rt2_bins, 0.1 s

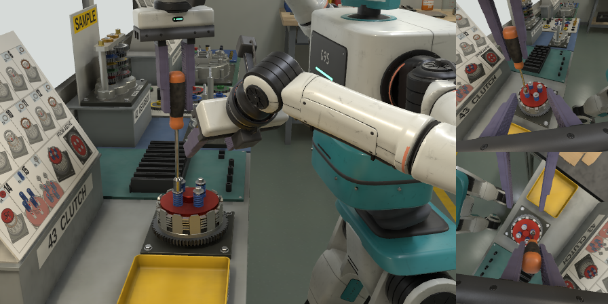R 434 46 273, 0 -1 -100, 97 23 0, 29. L 384 131 223, 22 -77 -60, -96 -28 0, 65. Base. Camera 484 970 549, -14 -92 -37, -99 15 0

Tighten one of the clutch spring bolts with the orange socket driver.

0 129 128 128 128 128 107 254 128 128 128 128 128 128 126 128 128 128
